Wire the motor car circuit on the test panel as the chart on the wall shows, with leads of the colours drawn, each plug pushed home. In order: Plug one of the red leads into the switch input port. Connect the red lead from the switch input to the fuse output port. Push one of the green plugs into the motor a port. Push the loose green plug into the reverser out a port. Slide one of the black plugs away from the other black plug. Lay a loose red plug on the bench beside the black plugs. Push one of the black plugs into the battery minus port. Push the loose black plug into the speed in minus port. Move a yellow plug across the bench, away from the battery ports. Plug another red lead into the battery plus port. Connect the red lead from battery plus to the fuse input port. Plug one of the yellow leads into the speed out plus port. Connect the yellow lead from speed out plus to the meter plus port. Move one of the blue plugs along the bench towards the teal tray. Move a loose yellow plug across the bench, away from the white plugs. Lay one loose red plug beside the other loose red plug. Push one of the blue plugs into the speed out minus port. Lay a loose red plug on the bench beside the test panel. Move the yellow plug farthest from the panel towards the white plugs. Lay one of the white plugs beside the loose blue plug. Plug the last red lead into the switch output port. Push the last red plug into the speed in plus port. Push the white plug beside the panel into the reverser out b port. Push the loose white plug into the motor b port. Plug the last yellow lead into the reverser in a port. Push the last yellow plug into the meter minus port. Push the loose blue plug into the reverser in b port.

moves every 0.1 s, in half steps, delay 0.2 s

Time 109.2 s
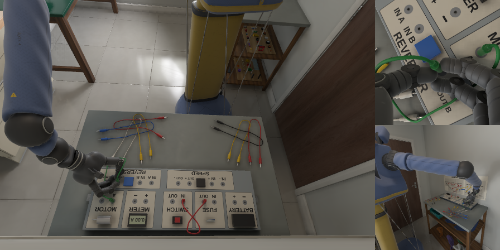C559 R449685299547588492448520417000t500488659i515512661m485501658e402561407

hold
hold
hold
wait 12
R494502503
R490502503
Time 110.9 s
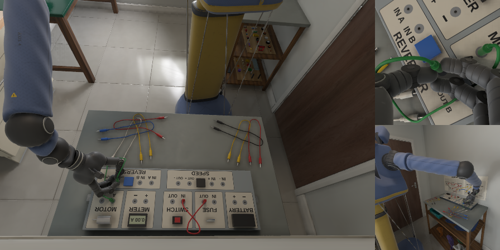C559 R449686299547588492448520417000t500489659i515513661m485501657e402561407

R486502502
R486502502
hold
hold
R498500504499500504500t500513492i500486493m500496498
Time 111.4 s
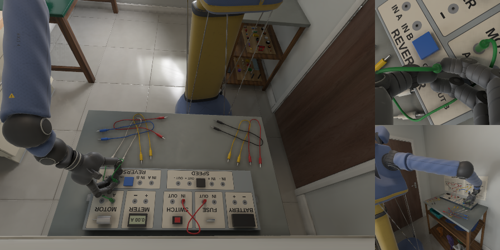C559 R448686299547588492448521417000t500488659i515513662m485501657e402561407

R499502504t500518488i500482490m500492495
R500506502501500508500t500519487m500491494
R500510502500498512500
R500514502500496516500i500481489
R498512502501496520500
